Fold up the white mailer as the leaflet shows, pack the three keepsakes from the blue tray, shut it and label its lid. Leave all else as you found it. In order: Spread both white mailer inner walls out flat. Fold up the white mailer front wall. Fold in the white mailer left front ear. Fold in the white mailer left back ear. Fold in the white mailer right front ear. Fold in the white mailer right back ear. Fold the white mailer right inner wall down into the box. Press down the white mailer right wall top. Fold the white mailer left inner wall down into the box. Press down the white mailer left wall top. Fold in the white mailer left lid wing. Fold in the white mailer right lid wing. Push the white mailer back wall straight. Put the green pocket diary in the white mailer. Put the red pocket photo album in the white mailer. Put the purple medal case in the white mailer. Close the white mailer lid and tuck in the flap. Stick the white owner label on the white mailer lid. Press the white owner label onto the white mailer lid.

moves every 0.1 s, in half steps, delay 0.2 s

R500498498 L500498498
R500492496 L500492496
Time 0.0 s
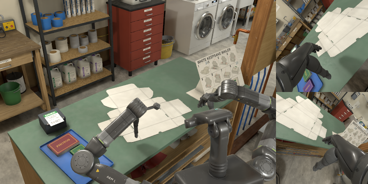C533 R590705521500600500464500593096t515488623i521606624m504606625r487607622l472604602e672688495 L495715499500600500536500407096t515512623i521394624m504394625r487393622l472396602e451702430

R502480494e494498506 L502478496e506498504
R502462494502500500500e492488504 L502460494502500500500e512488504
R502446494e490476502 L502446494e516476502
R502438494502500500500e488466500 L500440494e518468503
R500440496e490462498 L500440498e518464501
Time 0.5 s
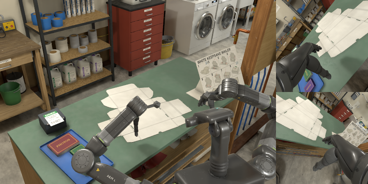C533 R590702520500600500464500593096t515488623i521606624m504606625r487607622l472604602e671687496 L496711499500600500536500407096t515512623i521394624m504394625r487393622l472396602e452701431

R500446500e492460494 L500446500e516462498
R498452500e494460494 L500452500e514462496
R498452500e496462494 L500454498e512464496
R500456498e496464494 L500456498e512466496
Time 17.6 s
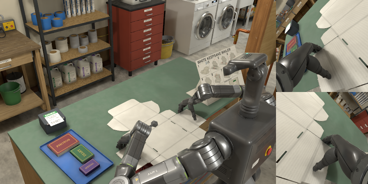C533 R578746566507600494433509574096t515488623i521606624m504606625r487607622l472603603e669702564 L495746490506600493567491426096t515512623i521394624m504394625r487393622l472396602e488706400

R494464508 L494464508m500501500
R494456506m500502499 L494456508m500499499
R496466504m500503499 L496464504m500498499
hold
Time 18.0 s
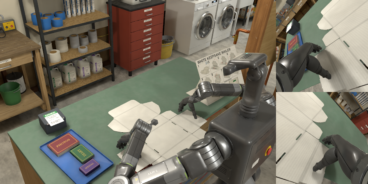C533 R577742567508599493432510573096t515488623i521606624m504603626r487607622l472603603e669701564 L495742490507599493568490427096t515512623i521394624m504396626r487393622l472396602e488705399

Lm500499500
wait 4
R502500500 L502500500
hold
hold
L500498500
hold
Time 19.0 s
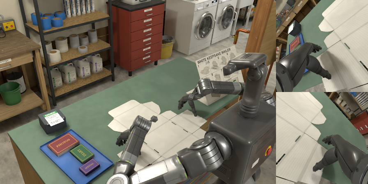C533 R577739567508599493432511573096t515487623i521606624m504606625r487607622l472603603e668700565 L495739490507599493568490427096t515512623i521394624m504394625r487393622l472396602e487704400

hold
R500498500 L500498500
R498498502 L498498504 B498500500
R494498506 L494498508 B496500500
R492498510 L492498510 B493500501
R492498512 L490498512 B491499501
R490498514 L488498516 B489499501
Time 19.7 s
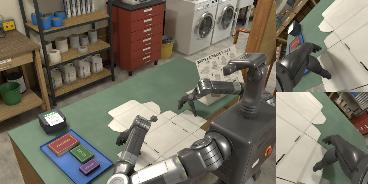C533 R577740567508599492432511573096t515487623i521606624m504606625r487607622l472603603e668700564 L494739490507599493568489427096t515512623i521394624m504394625r487393622l472396602e488704401

R485498518 L485498520500502502500 B488499501
R483498520e484496506 L481498521 B487500502
R479498521 L479498523 B485500502
R479496523 L479498525 B484500501
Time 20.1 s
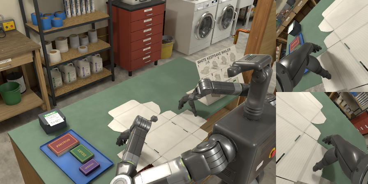C533 R577740567508599492432511573096t515487623i521606624m504606625r487607622l472603603e669700562 L495739490507599492568490427096t515512623i521394624m504394625r487393622l472396602e491705400

R479496523500502502500 L479498525 B483499501
R481496525 L477498527 B483499502
R481498525 L477498527 B483499502
R479498525 L477496527500502500500e495494522 B484499502
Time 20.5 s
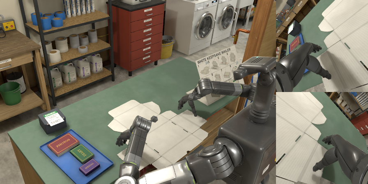C533 R577739567508599492432511573096t515487623i521606624m504606625r487607622l472603603e669700559 L495739490507599492568490427096t515512623i521394624m504394625r487393622l472396602e495705399

R479498523 L477498525 B485499501
R481498521 L479498523 B486500501
R483498520 L485498522 B487500501
R485498518500502500500 L483498518 B488499502
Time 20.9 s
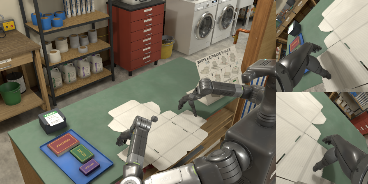C533 R577739567507599492432511573096t515487623i521606624m504606625r487607622l472603603e669700555 L494739490507599492568489427096t515512623i521394624m504394625r487393622l472396602e499705399

R488498516 L486498516 B489499501
R492498512 L492498512 B492500501
R494498508 L494496510 B494500500
R496498504 L494498504 B496500501
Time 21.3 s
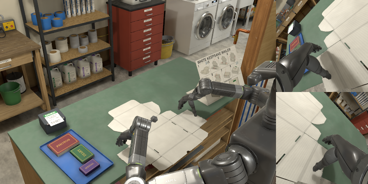C533 R577739567507599492432511573096t515487623i521606624m504606625r487607622l472603603e669700552 L495739490507599492568489427096t515512623i521394624m504394625r487393622l472396602e503705398

R498498502
hold
hold
hold
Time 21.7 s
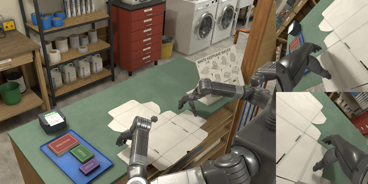C533 R577740567507599492432511573096t515487623i521606624m504606625r487607622l472603603e669701550 L495739490507599492568489427096t515512623i521394624m504394625r487393622l472396602e504705398

hold
hold
Lt517492502i501493497m500497500
Lt548461497i502482491m500484497r499493498l499498499
Lt559431480i504469480m500471491r498479491l496494496
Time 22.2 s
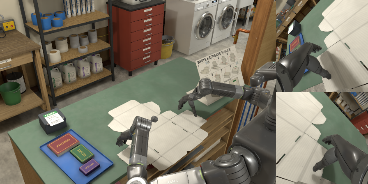C533 R577739567507599492432511573096t515487623i521606624m504606625r487607622l472603603e669701550 L495739490507599492568489427096t515512623i521394624m504394625r487393622l472396602e504705398

Lt536412460i505471477m500463482r497474486l492488490
Lt494420455m500472481r496474481l491486488
Lt477450470i502493493m500486489r497484486l492487487
Lt485480487i501496495m500493493r498490490
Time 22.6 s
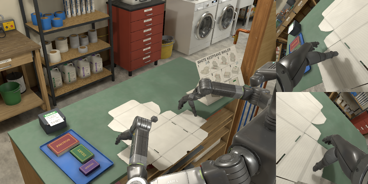C533 R577739567507599492432511573096t515487623i521606624m504606625r487607622l472603603e669701550 L495739490507599492568489427067t579447604i525365607m504363616r486374613l468390599e504705398

Lt491494497
R498498496 L500498500i500497496l499498497
R489496476504500504500 L494498502500506500500t496498500
R477492451510500508500 L486496506500514500500t499499499r500499500l500500499
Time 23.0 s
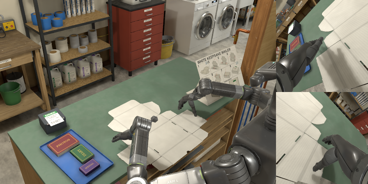C533 R577739567507599492432511573096t515487623i521606624m504606625r487607622l472603603e669701550 L495739490507599492568489427030t560398575i527360601m504347603r483357599l461379587e504705398

R460488417518500515500 L474494509502522500500l500500499
R447486392521500519500 L466494513502528500500l500500499
R440486378523500523500 L462496515502532500500l500500499
R440486378523500523500 L461496517502532502500r500500499l499496495
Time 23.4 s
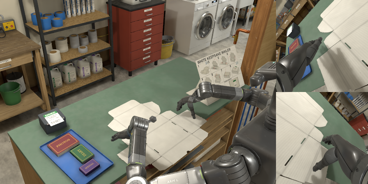C533 R573739560502600498432503573096t515487623i521606624m504606625r487607622l472603603e667703550 L492739491506599492562489422028t556396575i526360601m504346602r482354597l461380589e504704398

R440486378523500523500e415536476 L461494517502532502500r500501500l499496495
R440486376523500523500e403534467 L461494519502534502500
R440488376525500523500e395534459 L461498519502534500500
R441494380523500523500e397536449 L459504521502532502500r500499500
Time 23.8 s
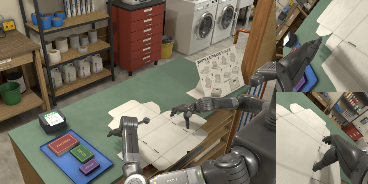C533 R560736537488598513433482572096t515487623i521606624m504606625r487607622l472603603e653710546 L484739494504600491545490411028t556396574i526360601m504346602r482355598l461380589e503703400

R455518409518500517500e427534454 L459514523504530502500
R474542443512500510500e463534463 L459524525504528502500
R491552478e495528480 L463532527504524502500
R500542494e506520490 L469536527504520502500
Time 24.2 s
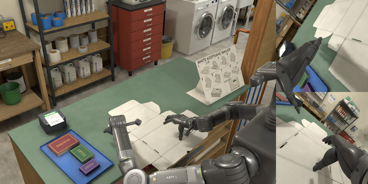C533 R548735516474593528437462568096t515487623i521606624m504606625r487607622l472603603e635716538 L476740498502600492524492403028t556396574i526360601m504346602r482354597l461380589e503702406

R502534500e510512494 L475530521504514502500
R502530500e510510496 L484524516504510502500
R502522500 L494524514508508502500
Rt501500500 L501530518514508502500
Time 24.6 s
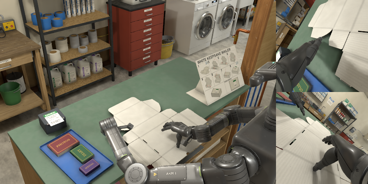C533 R547743513473591530438460567096t515487623i521606624m504606625r487607622l472603603e634721535 L470746503501600494512494401028t556396574i526360601m504346602r482355598l461380589e505703414

L515538532526514501500
L523540547538520501500
L534542559544526499500
L538538565542528499500
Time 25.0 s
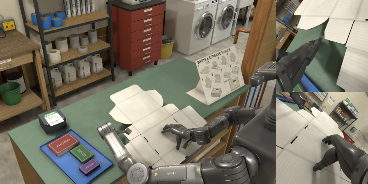C533 R547747513473592530438460567096t515487623i521606624m504606625r487607622l472603603e635722534 L469751507500600500506500400028t556396574i526360601m504346602r482355598l461380589e507706416

L540530561536524499500
R502500500498500500500 L537522549526520499500
R502500502486500488500 L529508529514512498500
R500502504473500473500 L520498515506506500500
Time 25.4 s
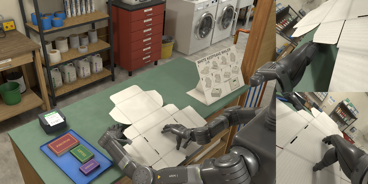C533 R547747513473592530438460567096t515487623i521606624m504606625r487607622l472603603e635722534 L475759519503596527489527404028t556396574i526359601m504346602r482355598l461380589e513715422

R498502504463500465500t501501500 L501494518502502504500
R498504502459500463500e476482503 L485494530502502506500
R498506502463500467500 L485494530
R500506502467500471500t500499500 L491492520i500498497
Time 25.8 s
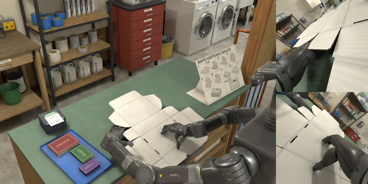C533 R547747513486598516434479572096t516488623i521606624m504607625r487607622l472603603e633720534 L479761525506593535483536408028t556396574i526360601m504346602r482355598l461380589e516716426

R502508498479498479500t499499500m502494502 L496480504500502506500
Rm502492502 L498460498500504510500i500497496
R504512494494498494500m503491503 L502434490500504514500i500496494
Rm503489503 L504410484500508516500i501495494
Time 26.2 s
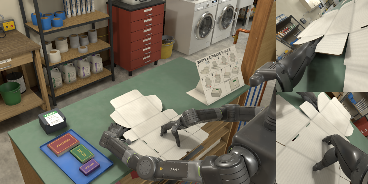C533 R547747513503600496433505574096t516488623i521606624m502612623r487607622l472603603e629717535 L476761529504593536481536409028t556396574i526361602m504346602r482355598l461380589e517712433

Rm503488504 L509388474497518518500t499499499i501495494e463468451
R506514494m504487504 L511378462493530520500e461450461
Rm503488504 L524376445493538522500t500499498e461450453
L536386431493542524500t501499498i500498497
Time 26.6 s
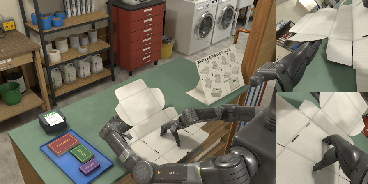C533 R546746513504600496433506574096t515488623i521606624m503610624r487607622l472603603e629717535 L476746526496593535471533410030t555397576i527358599m504346602r482355598l461380589e512710425

Rm502490503 L550408417495544524500i500498497
L561428412495548526500t503500498
L569458410495550526500i500498498
L570478416495548524500
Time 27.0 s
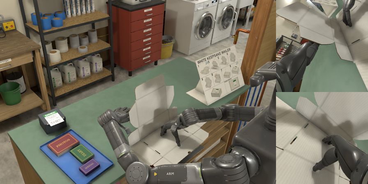C533 R546746513504600496432505573096t515488623i521606624m504607625r487607622l472603603e629717535 L482725514489593534444523420028t553395575i527357598m504346602r482355598l460380589e505702414

L558494434497544522500t504501500i500498497
L541502455497536518500t504502500
L527506475498528514500t504502500i500501500
Rm502489502 L518506485498520508500i500501502
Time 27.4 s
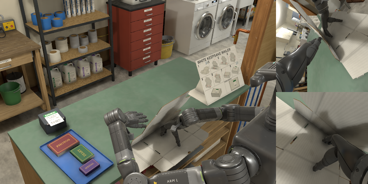C533 R547746513504600496432505573096t515488623i521606624m504607625r487607622l472603603e629717535 L494719498484592536420509441029t554395573i527355596m504346602r482355598l460380589e503702402

L512506490500512504500t502501500
Rm501489502 L510504492500506502500t500500501i500501501
Li500499499
Lt501501501
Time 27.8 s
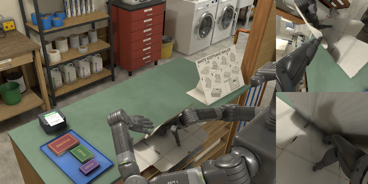C533 R546746513504600496432505574096t515488623i521606624m505607625r487607622l472603603e629717535 L497720494484591538412503453030t557396573i527356596m504346602r482355598l460380589e503702400

Lt503501500i500498498
Lt501501500i500499498
hold
L502498500500500502500t502501500i500501500
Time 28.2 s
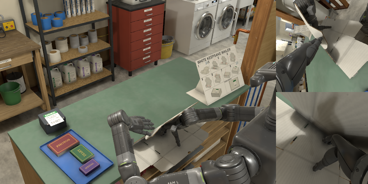C533 R546746513504600496432505573096t515488623i521606624m504607625r487607622l472603603e629717535 L498721494484591538411503454031t557397574i527355596m504346602r482355598l460380588e503702399

Lt500500501i500501501l500498497
L504496498500494500500t499500500
L500490500498488498500t500501500e496490490
L482474509492478502500t500500499
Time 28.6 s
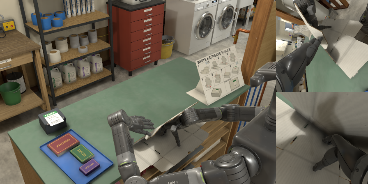C533 R546746513504600496432505573096t515488623i521606624m504607625r487607622l472603603e629717535 L498721494483591538411503454031t558397574i527356596m504346602r482355598l460379588e503702399

L455460521484470506500t502501499
Rm501489503 L423458536478460507500t504501499
L401470543474454505500
L393490537470448505500t497499501
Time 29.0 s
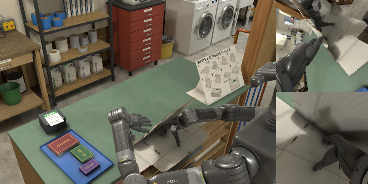C533 R546746513504600496432505573096t515488623i521606624m504607625r487607622l472603603e629717535 L494717495478593531418500443031t556397574i527356596m504346602r482355598l461380589e502699401

L403508517468446503500
L431510480470442499500t496498501
L464506445472440497500t502500500
L494502428476436497500t501500500
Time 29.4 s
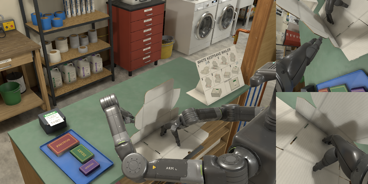C533 R546746513503600496432505573096t515488623i521606624m504606625r487607622l472603603e629717535 L475715501471595504440485422030t555397574i527356596m504346602r482355598l461380589e502689416

L520504427480440497500
L552514421488460500500t501500500e492514416
Rm501489502 L585522414496484500500e497522392
L609528413502500498500t499500500e503524382
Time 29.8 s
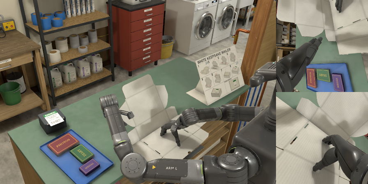C533 R546746513503600496432505573096t515488623i521606624m504607626r487607622l472603603e629717535 L471716488477595477474472408030t556396575i527356596m504346602r482355598l461380589e500688410

L614528425504504498500t497499500e509520396
L600522443504504498500
L575516462t499499500
L541508481
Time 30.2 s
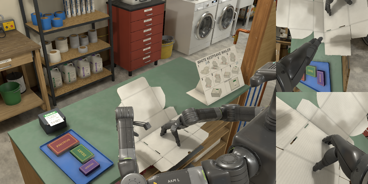C533 R546746513504600496432505573096t515488623i521606624m504607625r487607622l472603603e629717535 L489721472478594476480471406030t557397574i527356596m504346602r482355598l461380588e500692390

hold
L504498500500500498500
Lt501500500
Lt499500500
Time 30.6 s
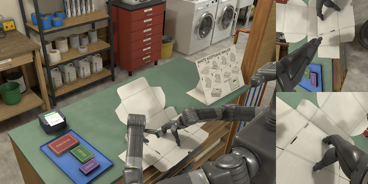C533 R546746513504600496432505573096t515488623i521606624m504607625r487607622l472603603e629717535 L499724467478595477479472406030t556396574i527356596m504346602r482355598l461380588e502693382

hold
hold
hold
Rm502488502 L502498502
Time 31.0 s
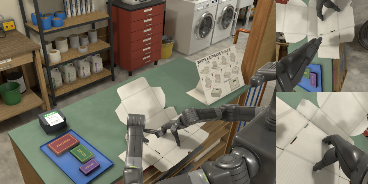C533 R546746513504600496432505573096t515488623i521606624m504607625r487607622l472603603e629717535 L499723467479595477479472406030t555396574i527356596m504346602r482355598l461379588e502693382

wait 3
Lt504502500i500501501l500500499
Lt524521509i498504504m500503502
Lt529553526i496509508m500508505r502504503l501499499
Rm501489502 Lt508585538i495511509m500518506r503507504l504497497
Lt465600531i497509506m500517503r504512505l507496495
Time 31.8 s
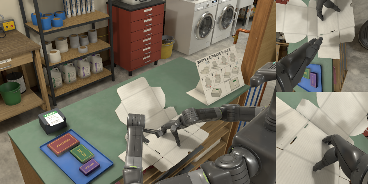C533 R546746513504600496432505573096t515488623i521606624m504606625r487607622l472603603e629717535 L499723467479595477479472406033t563401576i526358598m504347603r482355598l461381590e502693383

Lt435587510m500510500r503507502l506495494
Lt447551495m500505499l504496495
Lt470526489r501502501
Rm501488502 L502498502t489511492
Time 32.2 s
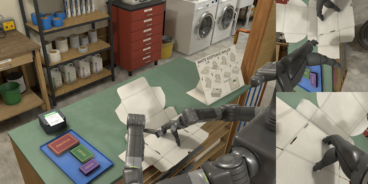C533 R546746513504600496432505573096t515488623i521606624m504607625r487607622l472603603e629717535 L499723467479595477479472406096t546510618i522370607m504367608r487367604l468378587e502693383

Lt496505495
Lt498500498i500502501m500501501r500503502l501502502
R506506494 L516502508510498496500t499494506i499507506m500507506r500509507l502506507
R508492494t500501500i500501500m501490502r500499500l500499501 L536506517526496491500t500488509i500512510m500512510r500513510l502510510
